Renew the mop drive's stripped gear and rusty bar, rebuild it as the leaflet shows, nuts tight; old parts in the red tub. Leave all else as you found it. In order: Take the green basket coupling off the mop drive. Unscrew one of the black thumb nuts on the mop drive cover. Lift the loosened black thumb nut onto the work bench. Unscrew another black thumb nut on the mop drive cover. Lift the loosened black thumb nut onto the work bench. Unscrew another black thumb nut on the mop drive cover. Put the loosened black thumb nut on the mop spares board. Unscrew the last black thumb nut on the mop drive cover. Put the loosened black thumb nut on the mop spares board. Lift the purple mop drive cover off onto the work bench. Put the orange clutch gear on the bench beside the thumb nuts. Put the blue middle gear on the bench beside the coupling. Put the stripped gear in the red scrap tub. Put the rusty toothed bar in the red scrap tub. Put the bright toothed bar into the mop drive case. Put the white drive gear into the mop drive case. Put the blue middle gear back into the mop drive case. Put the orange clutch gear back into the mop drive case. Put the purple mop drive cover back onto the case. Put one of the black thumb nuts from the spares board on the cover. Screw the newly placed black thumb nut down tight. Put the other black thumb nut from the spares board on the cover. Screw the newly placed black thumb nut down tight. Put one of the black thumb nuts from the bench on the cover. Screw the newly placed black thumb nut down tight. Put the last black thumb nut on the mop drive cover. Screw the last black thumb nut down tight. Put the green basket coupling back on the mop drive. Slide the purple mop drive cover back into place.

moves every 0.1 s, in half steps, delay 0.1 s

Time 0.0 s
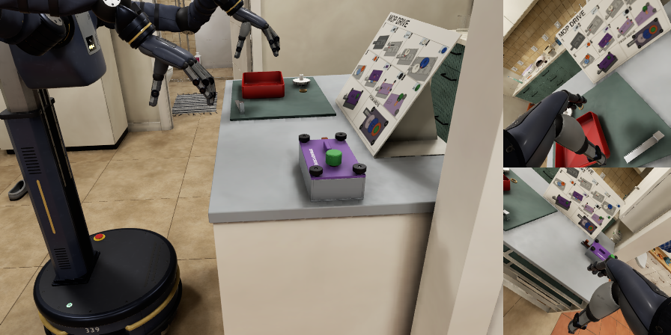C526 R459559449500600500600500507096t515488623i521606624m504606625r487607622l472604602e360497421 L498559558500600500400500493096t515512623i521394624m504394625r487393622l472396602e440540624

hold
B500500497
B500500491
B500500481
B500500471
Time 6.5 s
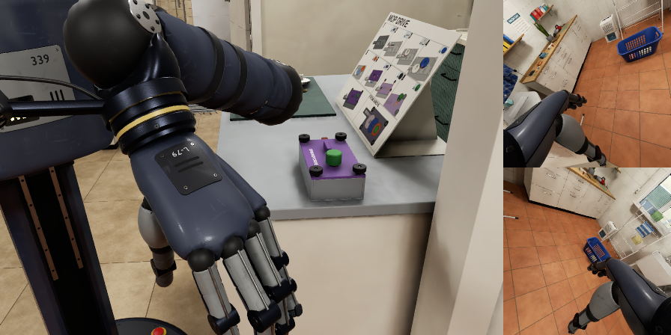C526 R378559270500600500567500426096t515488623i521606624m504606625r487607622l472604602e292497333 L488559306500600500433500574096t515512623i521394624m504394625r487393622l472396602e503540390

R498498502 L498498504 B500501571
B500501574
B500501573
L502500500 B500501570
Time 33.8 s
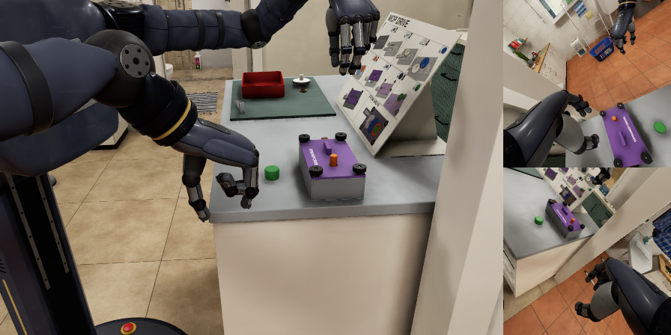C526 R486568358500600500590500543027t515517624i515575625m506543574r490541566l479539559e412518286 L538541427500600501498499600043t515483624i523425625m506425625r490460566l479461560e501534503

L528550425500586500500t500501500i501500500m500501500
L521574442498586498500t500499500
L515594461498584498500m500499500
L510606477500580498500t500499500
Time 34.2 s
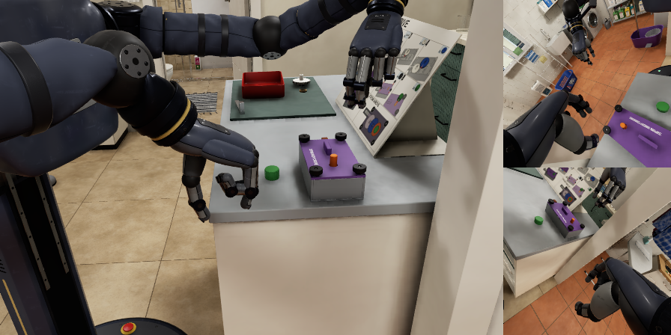C526 R486568358500600500590500543027t515517624i515575625m506543574r490541566l479539559e412518286 L543556413499600500559500581041t515481624i524425625m506426625r490460566l479461560e507537479

L505602486500568498500i499500500
L501580494500546498500
L502552498500526500500
L500530500500514500500
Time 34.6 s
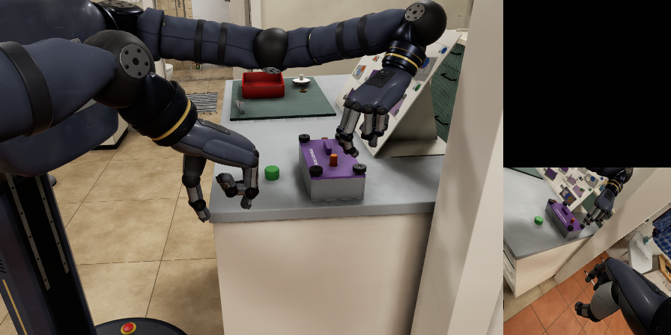C526 R486568358500600500590500543027t515517624i515575625m506543574r490541566l479539559e412518286 L544574411499600500585501553041t515481624i523425625m506426625r490460566l479461560e507541468

L500516502500506498500
L500508500
L500504500
L500504500
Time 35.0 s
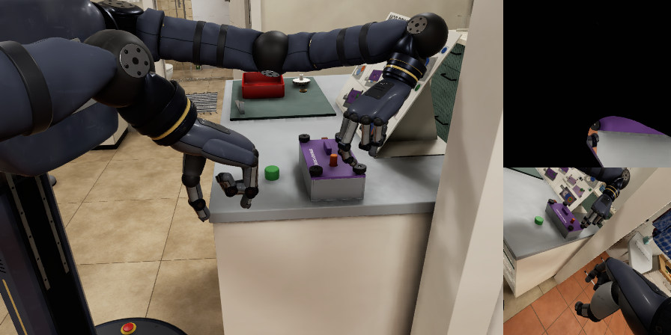C526 R486568358500600500590500543027t515517624i515575625m506543574r490541566l479539559e412518286 L544577411500600500586500551041t515481624i523425625m506426625r490460566l479461560e507542467

hold
hold
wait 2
L500498500500498500500e501494506
L500498500500494500500
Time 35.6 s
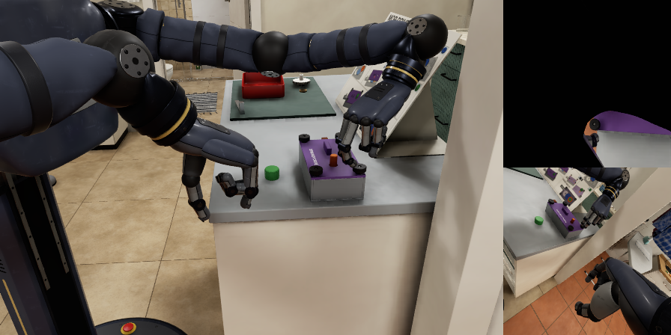C526 R486568358500600500590500543027t515517624i515575625m506543574r490541566l479539559e412518286 L544577411500600500586500551041t515481624i523425625m506426625r490460566l479461560e507541468

L500496500500484500500
L500496500500474500500
L500498502500458500500
L498498502500440500500
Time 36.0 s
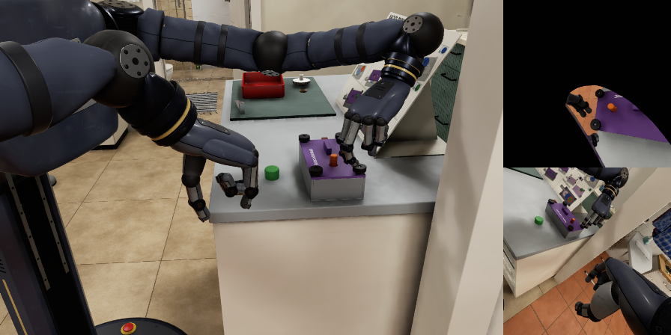C526 R486568358500600500590500543027t515517624i515575625m506543574r490541566l479539559e412518286 L544576411500600500577500564041t515481624i523425625m506426625r490460566l479461560e507544474

L498496502498432500500
L498496500498436500500e485518565
L500498500500452500500
L500500500500470500500
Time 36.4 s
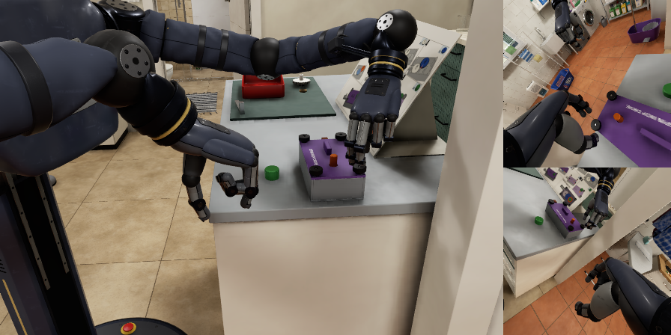C526 R486568358500600500590500543027t515517624i515575625m506543574r490541566l479539559e412518286 L544576411500600500539500592041t515481624i523425625m506426625r490460566l479461560e504548487

L498502500498484500500
L500504502500492500500
L500504500
L500504500
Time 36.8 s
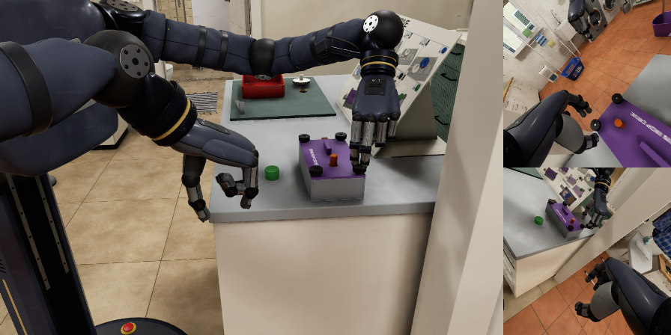C526 R486568358500600500590500543027t515517624i515575625m506543574r490541566l479539559e412518286 L544576412500600500528500596041t515481624i523425625m506426625r490460566l479461560e503549489

hold
hold
L498500500
hold
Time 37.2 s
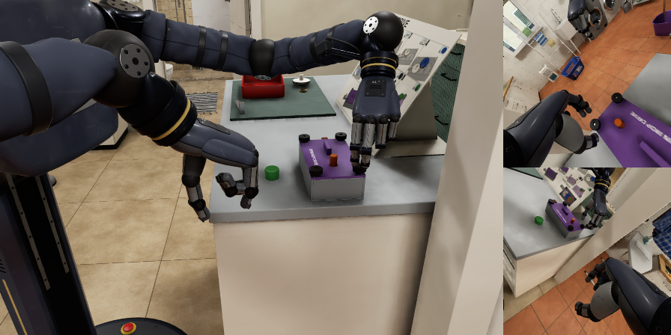C526 R486568358500600500590500543027t515517624i515575625m506543574r490541566l479539559e412518286 L544577411500600500528500596041t515481624i523425625m506426625r490460566l479461560e503549489

L500500500
hold
hold
L498510500t500496500i500503500m500504500
L498520502t500495500i500504500m500505500
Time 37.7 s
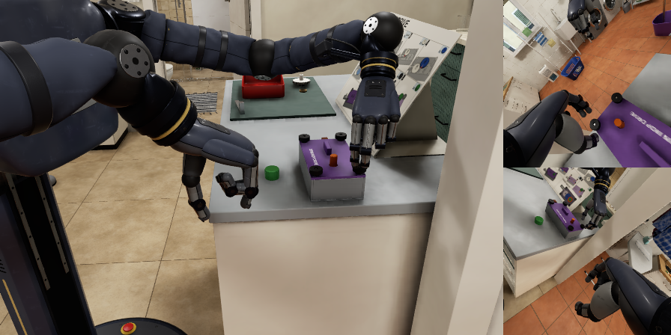C526 R486568358500600500590500543027t515517624i515575625m506543574r490541566l479539559e412518286 L544577411500600500528500596040t515481624i523425625m506426625r490460566l479461560e503549489

L500522504i500504500m500505500
L500518502t500496500i500504500m500505500
L500512500t500496500i500504500m500505500
L500506500i500504500m500505500
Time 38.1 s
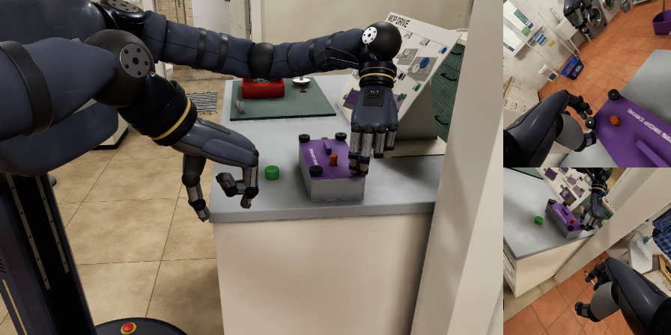C526 R486568358500600500590500543027t515517624i515575625m506543574r490541566l479539559e412518286 L544582412500600500529500596028t515475624i523431625m506433625r490460566l479461560e502551490

Lt500496500i500504500m500505500
Lt500496500i500504500m500505500
Lt500496500i500504500m500500499
Lt500496500i501500500m500499499
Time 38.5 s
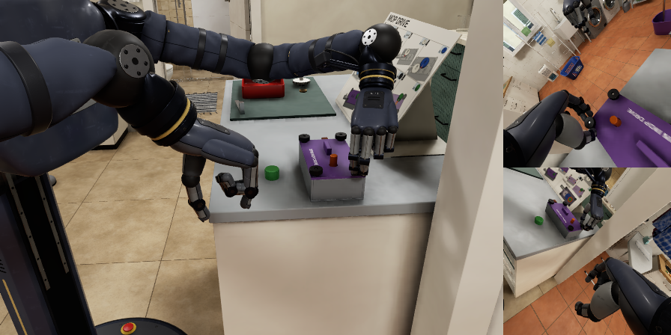C526 R486568358500600500590500543027t515517624i515575625m506543574r490541566l479539559e412518286 L544582412500600500529500596020t515470624i523435625m506436626r490460566l479461560e502551490

Lt500496500i500499500
Lt500498499i500502499m500503499
Lt500493497i499507498m500507498r500500498l500500498
Lt501487495i499510497m499510497r500500497l501500497
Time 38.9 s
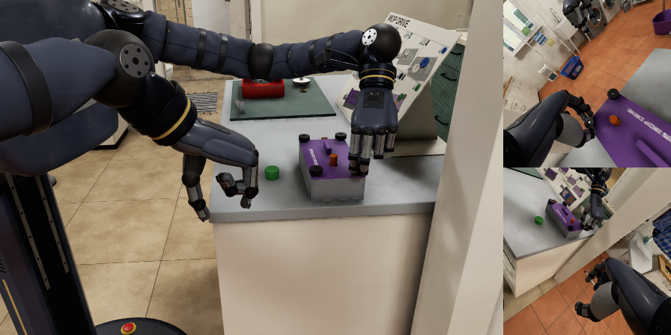C526 R486568358500600500590500543027t515517624i515575625m506543574r490541566l479539559e412518286 L544582412500600500528500596018t515468624i524435625m506436625r490460566l478461559e502551490

Lt501485495
Lr500500497l501499497
Lr500500497
Ll501500498
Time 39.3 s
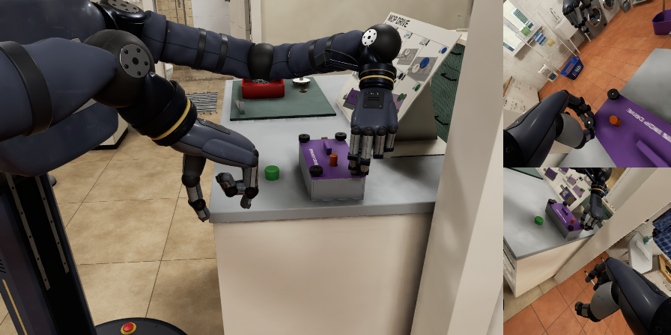C526 R486568358500600500590500543027t515517624i515575625m506543574r490541566l479539559e412518286 L544582412500600500529500596015t515467623i524437625m505438625r490460562l479460555e502551490

Lr500500497l500500498
L500500500500492500500t502484495i498508498l500500498
L500500500500454500500i498509498m500508497r500499497l500500498
L500500500500416500500t502483495l500499498
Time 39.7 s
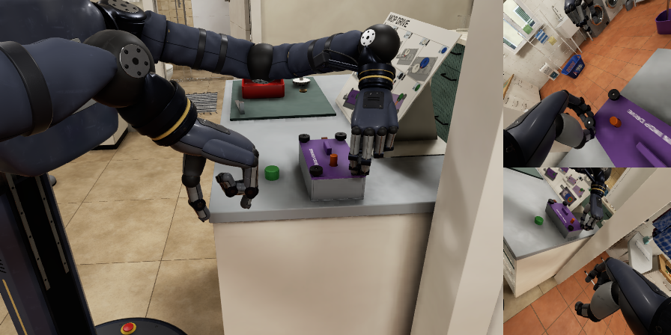C526 R486568358500600500590500543027t515517624i515575625m506543574r490541566l479539559e412518286 L544582412500600501514499599015t515467624i524437625m505438625r490460559l479460553e501552493

L498500500500402500500t502483494r500499498
L498500500500402500500
L498500500500404500500e489510517
L498500500500404500500r500499499l500499499
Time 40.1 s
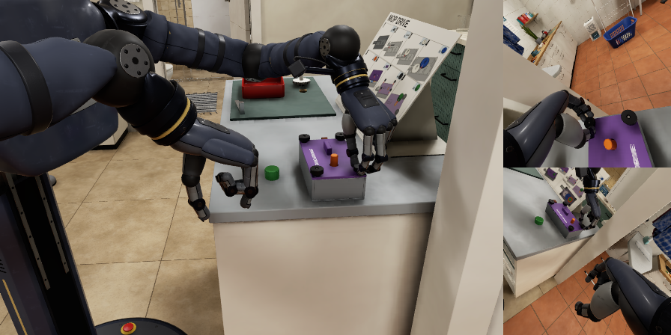C526 R486568358500600500590500543027t515517624i515575625m506543574r490541566l479539559e412518286 L544582412500600501444499583015t515467624i524437625m506438625r490459557l478459552e497554501

L498500498500400500500
L500500498500394500500
L500500498500390500500
L500500498502388500500
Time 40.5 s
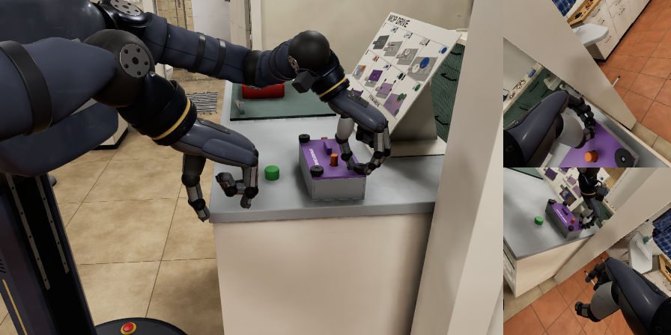C526 R486568358500600500590500543027t515517624i515575625m506543574r490541566l479539559e412518286 L543582411500600499402500518015t515467624i524437625m506438625r490458556l478458551e499558491

L500500500502396500500
L500500498502416502500e516490424
L498500498502432502500e530434453
L498500498502436502500e538392471
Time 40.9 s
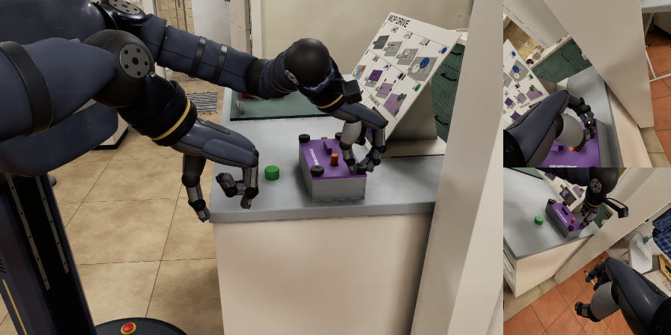C526 R486568358500600500590500543027t515517624i515575625m506543574r490541566l479539559e412518286 L544582411500600499409500459015t515467623i524437625m505437625r490458556l478458551e502558478

L500500500502424502500e534368455
L500500502502408502500i498510497r499499499e521376436
L500498502500424502500t502486496i498509497e507420443
L500498502500464500500t502484495i498510497
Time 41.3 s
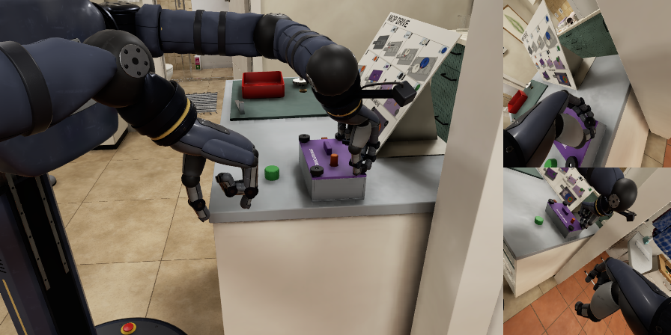C526 R486568358500600500590500543027t515517624i515575625m506543574r490541566l479539559e412518286 L544582411500600500452500412015t515467623i524437625m506438625r490457556l478458551e509529465

Lt502487496i499509497m501507497
Lt501489497i499507498m501505498
hold
Lt500491498i499505499m500503499
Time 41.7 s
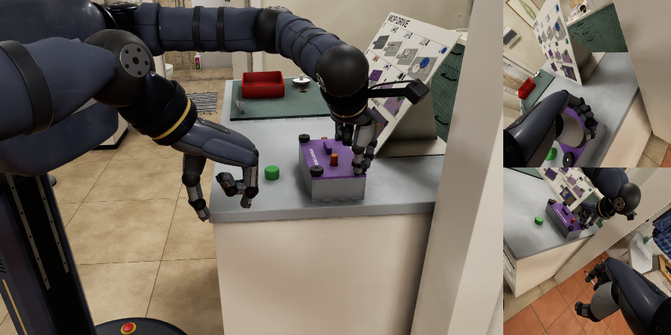C526 R486568358500600500590500543027t515517624i515575625m506543574r490541566l479539559e412518286 L544582411500600500455500411016t516468624i524437625m507438625r489457556l478458551e509529464

Re500502500 Lt500497499i500502499m500501499e500488500
Lt500501500i500499500m500499500
L500500500500504502500t500502500i500498500m500498500e502486500
L500500500500514500500t500503500i500497500m500497500e501478506
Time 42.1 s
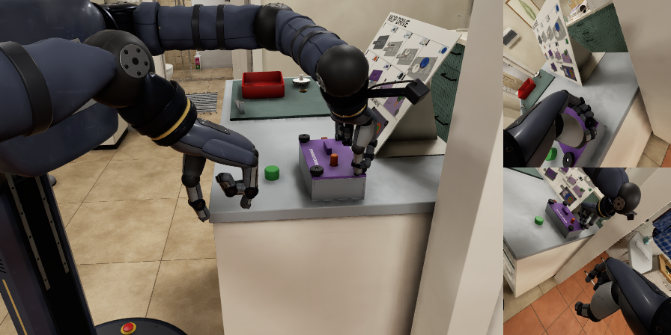C526 R486568358500600500590500543027t515517624i515575625m506543574r490541566l479539559e412518286 L544582411500600500455500411018t516470624i524436625m507437625r489457556l478458551e509527464

L500500500500548500500t500504500i500496500m500496500e501470534
L500500502500586500500t500506500i500495500m500494500r500501504l501502504
L498498502498602500500m500495500r500501503l500501503e495478585
L498500502498606500500t499503500r500502507l501502506
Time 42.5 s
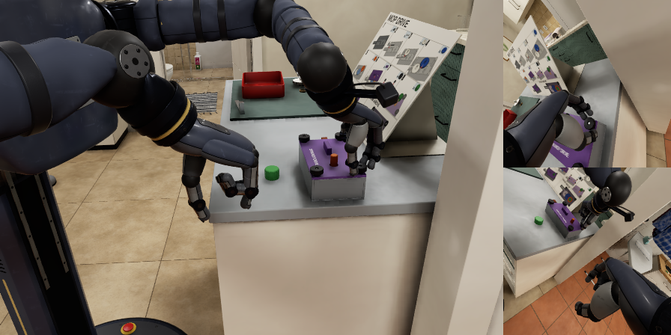C526 R486568358500600500590500543027t515517624i515575625m506543574r490541566l479539559e412517286 L544582411500600500420500440028t516475624i524431625m507432625r490458558l478459553e509522472

L498498502500606500500r500501504e484492594
L498498500500606500500l500500503
L500500500498606500500r500500502l500500502e473496589
L500500502498604500500r500500502
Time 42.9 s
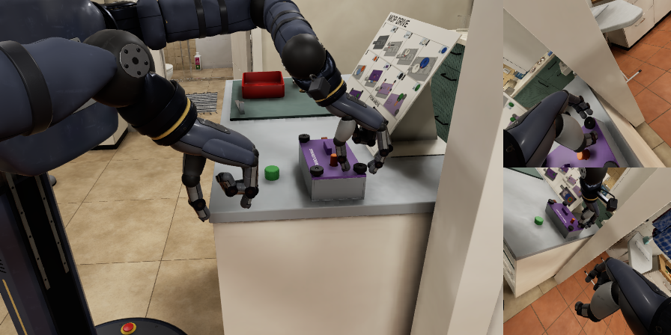C526 R486568358500600500590500543027t515517624i515575625m506543574r490541566l479539559e412518286 L543582411500600501404500527032t515477624i524430625m507429625r490459563l478460557e504520496

L500498502498592500500
L502500502498580500500r500500502l501500501
L502500500498574500500l501500501
L502498500498572500500
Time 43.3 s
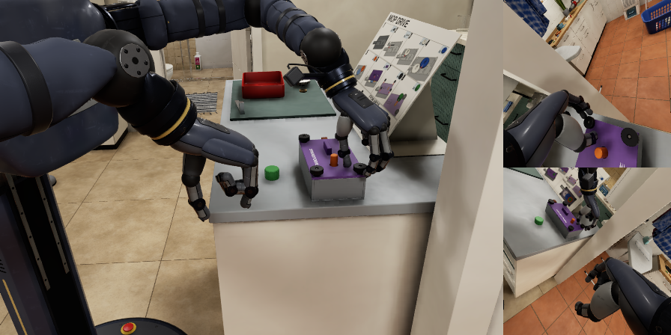C526 R486568358500600500590500543027t515517624i515575625m506543574r490541566l479539559e412518286 L543582412500600501439499579032t515477624i524430625m507429625r490459565l479461559e500521505

L502498500498570500500
L502500500500572500500
Re500502500 L502500500500580500500e512558471
L502500500500586500500e518566452
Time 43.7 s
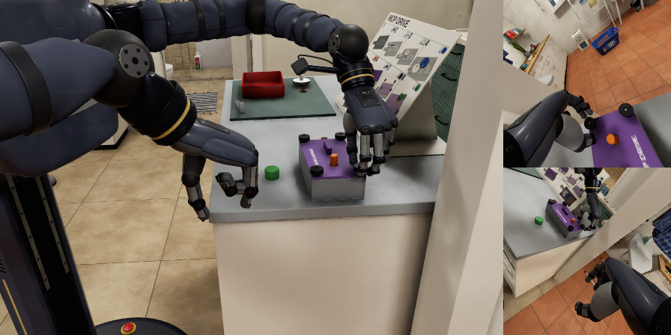C526 R486568358500600500590500543027t515517624i515575625m506543574r490541566l479539559e412518286 L544582412500600500491500600032t515477624i524430625m507429625r490459566l479461559e502529502

L500502500500570500500
L500500498500544500500
L500500500500522500500
hold
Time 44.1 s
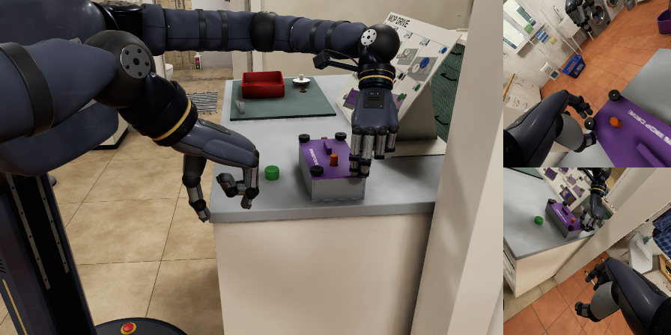C526 R486568358500600500590500543027t515517624i515575625m506543574r490541566l479539559e412518286 L544582411500600500528500596032t515477624i524430625m507429625r490459566l479461559e504534495

hold
hold
Lt500499500i500502500m500501500
Lt500495500i500505500m500504500
L498500500500498500500
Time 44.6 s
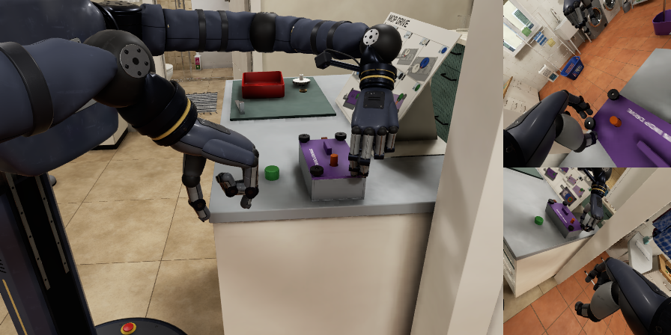C526 R486568358500600500590500543027t515517624i515575625m506543574r490541566l479539559e412518286 L544582412500600500528500596031t515476624i524431625m507430625r490459566l479461559e504534495

Lt500496500i500505500m500504500
L500500502500498500500t500496500i500505500m500504500
Lt500496500i500505500m500504500
L500500500500498500500t500496500i499505500m500504500
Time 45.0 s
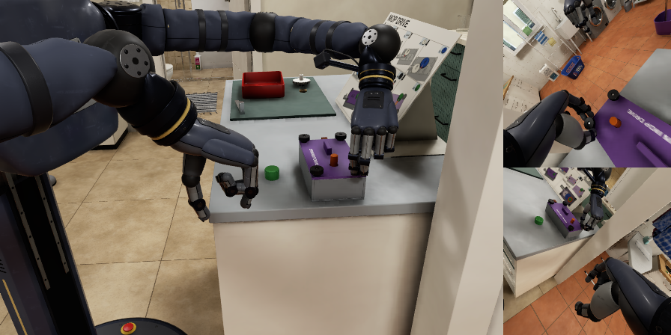C526 R486568358500600500590500543027t515517624i515575625m506543574r490541566l479539559e412518286 L544582412500600500527500596020t515471624i524437626m506435625r490459566l479461559e504534495

L500500500500492500500t500501500i499500500m500504501
L500500500500462500500m500505500
L500500502500428500500t501492498i499505498m500502499
L498500502500418500500t502483495i499510497m499505497r500500497l500500498e480474552
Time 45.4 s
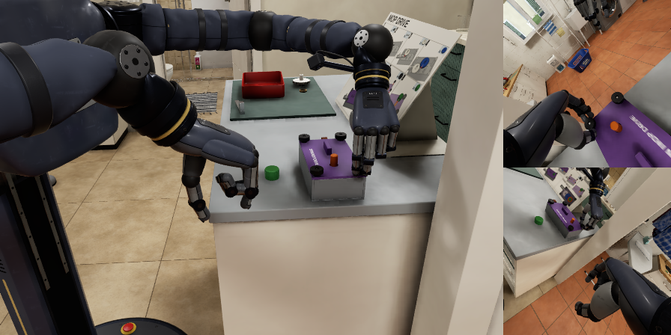C526 R486568358500600500590500543027t515517624i515575625m506543574r490541566l479539559e412518286 L544582411500600500499500600019t515471625i523438626m507438626r490459566l479461559e502533501

L498498502500420500500t502477493i499512497m499508496
L498498500500422500500m499510496l501500497
L498498498500422498500t503481494i498510497m500511495r500500497e497492506
L498498498500422500500t504481494l501499498
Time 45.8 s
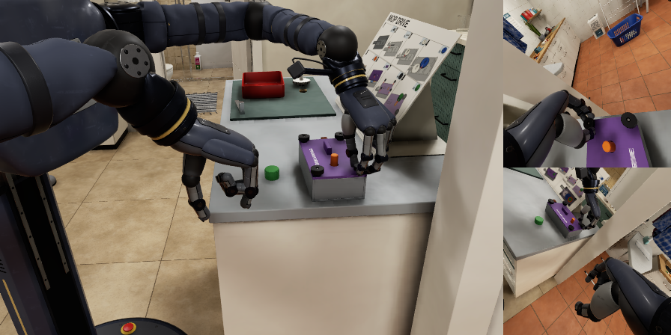C526 R486568358500600500590500543027t515517624i515575625m506543574r490541566l479539559e412518286 L544582412500600501442499582015t513468624i524441626m506437626r490459562l479461556e500529506

L500498498500420500500r500500497l500500498
L500500498500412500500r500499497l500500498
L498500498500402500500
L498500498502394500500r500499497l500499498e528498423
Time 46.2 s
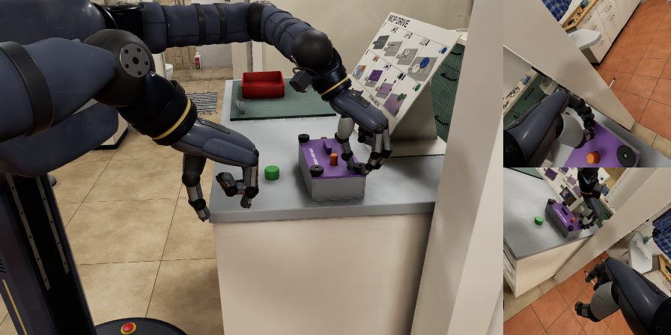C526 R486568358500600500590500543027t515517624i515575625m506543574r490541566l479539559e412518286 L544582412499600499407500538015t514468624i524440626m507437625r490459559l479460554e502529502

L500500498502390500500
L500498498502388500500
L498500498502388502500t505480493r500499498l500499498e517496394
Re500500500 L498500498502390502500e511458395
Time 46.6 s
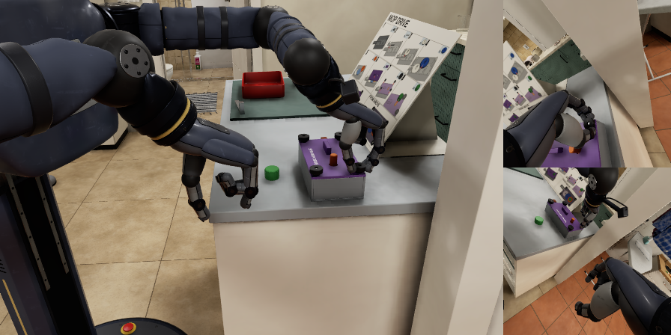C526 R486568358500600500590500543027t515517624i515575625m506543574r490541566l479539559e412519286 L544582411500600499410500457015t514468624i524441626m507437625r490458557l478459552e507530484

L498500498502392502500e502434400
Re500496500 L498498498502422502500e496448426
L498498498502466502500
hold
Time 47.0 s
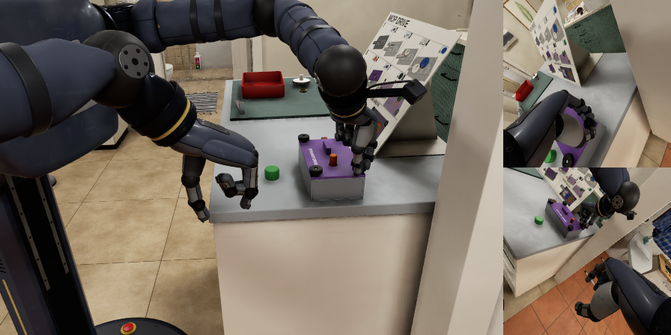C526 R486568358500600500590500543027t515517624i515575625m506543574r490541566l479539559e412518286 L544582411500600500455500411015t515468624i524440626m507437625r490458556l478459551e508520464

Lt503485495i498508497m499509496r500499500
Lt503487496i499507497m499507496
Lm499507497
Lt501491497i499505498m499505498
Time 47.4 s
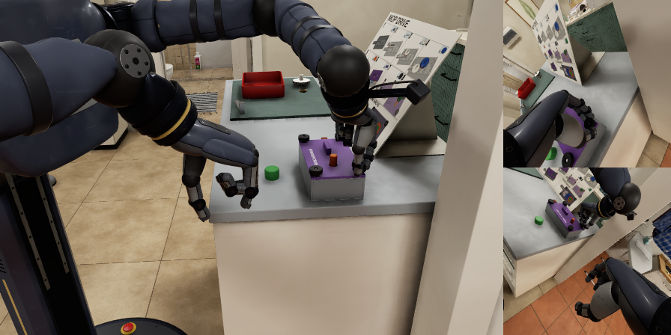C526 R486568358500600500590500543027t515517624i515575625m506543574r490541566l479539559e412518286 L544582411500600500455500410015t516469624i524440625m506438625r490457556l478459551e508520463

Lt500498500i499501500m500501500
L500498500500502500500t500501500i499499500m501499500e498484500
L500498500500504500500t500502500i500498500m501498500e498480498
L498500500500518500500t500503500i500497500m500497500e499484510
L498500500500556500500t500505500i500493500m500495500r500501501l500500501
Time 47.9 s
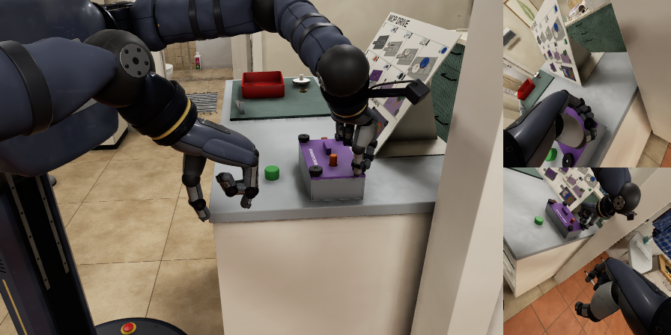C526 R486568358500600500590500543027t515517624i515575625m506543574r490541566l479539559e412518286 L544582411500600500452500412020t515471624i524438625m507436625r490457556l478459551e508517464

L500500502500592500500t500505500i500491500m500494500r500502503l500501503e498476570
L498498504500604500500i500494500m500496500r500502507
L498498502500606500500r500500505l501502506
L498500500498606500500r500501503l501500504
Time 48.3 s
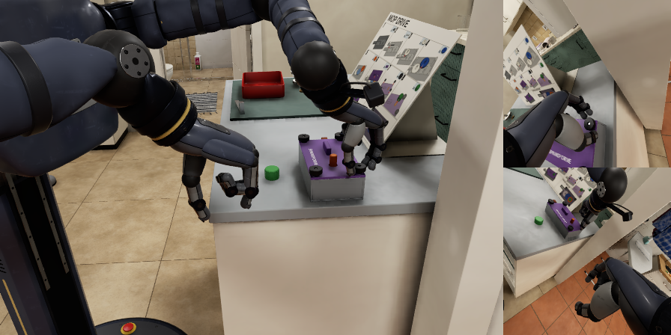C526 R486568358500600500590500543027t515517624i515575625m506543574r490541566l479539559e412518286 L543582411500600500408500461032t515476624i524430626m507430625r490459561l478460554e507513481

L500500500498606500500r500500502
L500500502498604500500l500500502
L500500502498598500500r500500502l500501502e476506572
L500500502498586500500r500500502l500501502
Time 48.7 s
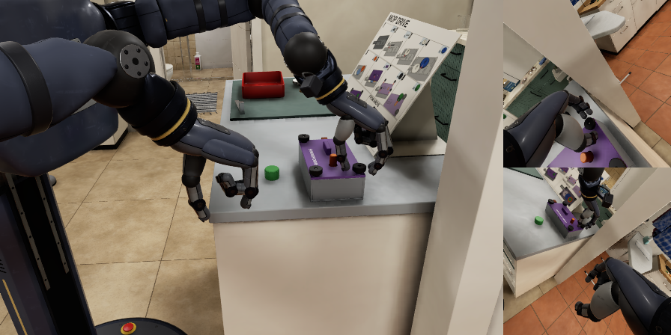C526 R486568358500600500590500543027t515517624i515575625m506543574r490541566l479539559e412518286 L543582411499600501408499539032t515477624i524430626m507430625r490459563l478460558e502515499

L502498500498576500500r500500502
L502500500498570500500
L502500500498568500500
L502500502500566500500r500501501
